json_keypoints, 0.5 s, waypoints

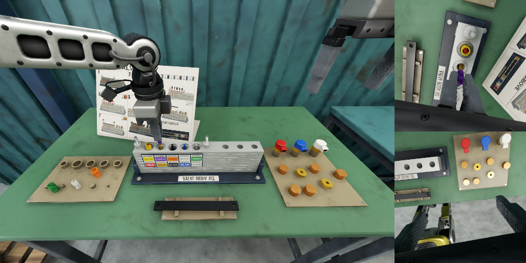R 350 -307 333, 0 0 -100, 0 -100 0, 110. L 459 54 161, 0 0 -100, 99 -13 0, 10. Base. Head -8 40. Camera 124 -11 441, 76 -10 -64, -13 -99 0
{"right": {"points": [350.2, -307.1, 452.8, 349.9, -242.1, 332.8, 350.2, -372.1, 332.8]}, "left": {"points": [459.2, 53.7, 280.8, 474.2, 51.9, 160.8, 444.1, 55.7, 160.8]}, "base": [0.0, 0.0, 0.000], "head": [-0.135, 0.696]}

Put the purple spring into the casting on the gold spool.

{"right": {"points": [350.4, -307.4, 452.6, 350.2, -242.4, 332.6, 350.4, -372.4, 332.6]}, "left": {"points": [458.8, 55.6, 266.9, 469.2, 53.5, 147.0, 449.4, 55.9, 146.9]}, "base": [-0.3, -0.1, 0.000]}
